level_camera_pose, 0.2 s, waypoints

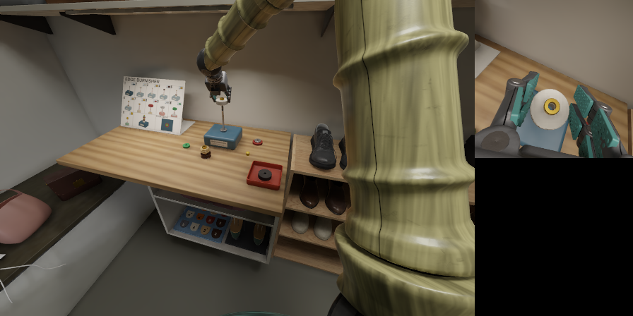R -72 257 845, 10 70 70, 99 -1 -12, 54. Head -27 36. Camera 503, 0 59 81, 100 0 0
R482564461510570570599499488054 E500500

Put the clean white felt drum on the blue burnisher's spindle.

R482567461510570570599499488049
